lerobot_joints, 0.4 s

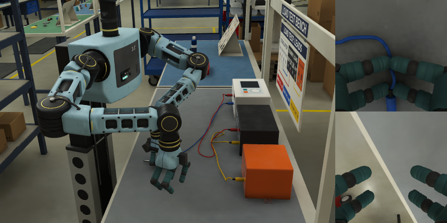R joints 57 76 -62 105 -99 87 126, 439 -383 142, 0 0 -100, 16 99 0, 44, tips 19 -30 114, 19 30 114, -19 30 115, -19 -30 114. L joints 74 -2 -117 102 -118 71 24, 274 -67 -7, 10 1 -99, 1 -100 0, 0, tips 19 5 109, 19 -8 110, -19 -9 107, -19 8 107. Torso joints 812. Base. Camera 792 -1218 776, -36 84 -40, 93 38 -4
{"right_j1.pos": 56.9, "right_j2.pos": 75.9, "right_j3.pos": -62.4, "right_j4.pos": 104.9, "right_j5.pos": -98.8, "right_j6.pos": 87.3, "right_j7.pos": 126.5, "right_grip.pos": 39, "right_thumb_x.pos": 18.6, "right_thumb_y.pos": -30.1, "right_thumb_z.pos": 114.1, "right_index_x.pos": 18.6, "right_index_y.pos": 30.1, "right_index_z.pos": 114.5, "right_middle_x.pos": -18.6, "right_middle_y.pos": 30.4, "right_middle_z.pos": 114.6, "right_ring_x.pos": -18.6, "right_ring_y.pos": -30.4, "right_ring_z.pos": 114.5, "left_j1.pos": 74.0, "left_j2.pos": -1.8, "left_j3.pos": -117.0, "left_j4.pos": 101.8, "left_j5.pos": -118.3, "left_j6.pos": 71.3, "left_j7.pos": 24.3, "left_grip.pos": 0, "left_thumb_x.pos": 18.6, "left_thumb_y.pos": 5.1, "left_thumb_z.pos": 109.2, "left_index_x.pos": 18.6, "left_index_y.pos": -7.6, "left_index_z.pos": 110.0, "left_middle_x.pos": -18.6, "left_middle_y.pos": -9.3, "left_middle_z.pos": 107.1, "left_ring_x.pos": -18.6, "left_ring_y.pos": 8.5, "left_ring_z.pos": 107.1, "t1.pos": 812.2, "forward.pos": 0.0, "left.pos": 0.0, "turn_left.pos": 0.0}

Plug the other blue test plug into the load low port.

{"right_j1.pos": 56.9, "right_j2.pos": 75.9, "right_j3.pos": -62.4, "right_j4.pos": 104.9, "right_j5.pos": -98.8, "right_j6.pos": 87.4, "right_j7.pos": 126.4, "right_grip.pos": 39, "right_thumb_x.pos": 18.6, "right_thumb_y.pos": -30.2, "right_thumb_z.pos": 114.5, "right_index_x.pos": 18.6, "right_index_y.pos": 30.1, "right_index_z.pos": 114.6, "right_middle_x.pos": -18.6, "right_middle_y.pos": 30.7, "right_middle_z.pos": 114.7, "right_ring_x.pos": -18.6, "right_ring_y.pos": -30.7, "right_ring_z.pos": 114.6, "left_j1.pos": 74.7, "left_j2.pos": -1.5, "left_j3.pos": -116.4, "left_j4.pos": 102.9, "left_j5.pos": -118.0, "left_j6.pos": 72.0, "left_j7.pos": 24.6, "left_grip.pos": 0, "left_thumb_x.pos": 18.6, "left_thumb_y.pos": -1.0, "left_thumb_z.pos": 104.4, "left_index_x.pos": 18.6, "left_index_y.pos": 3.1, "left_index_z.pos": 101.8, "left_middle_x.pos": -18.6, "left_middle_y.pos": -1.6, "left_middle_z.pos": 103.1, "left_ring_x.pos": -18.6, "left_ring_y.pos": 1.0, "left_ring_z.pos": 103.0, "t1.pos": 812.1, "forward.pos": 0.0, "left.pos": 0.0, "turn_left.pos": 0.0}
